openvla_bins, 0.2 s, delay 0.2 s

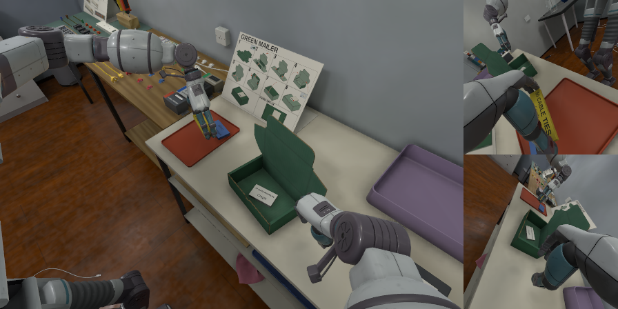R 208 185 659, 24 54 80, -38 -71 59, 46, tips 21 25 153, 30 91 155, 6 91 155. L -116 -123 1031, 7 65 76, -44 -66 61, 119, tips 22 19 149, 30 -135 151, 6 -135 152. Base. Camera 778, -7 -65 -75

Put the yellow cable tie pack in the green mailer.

128 128 128 128 128 128 98 128 128 128 128 128 128 128 128 128 148 152 99 125 103 98 254 128 128 128 128 128 128 128 128 128 128 128 128
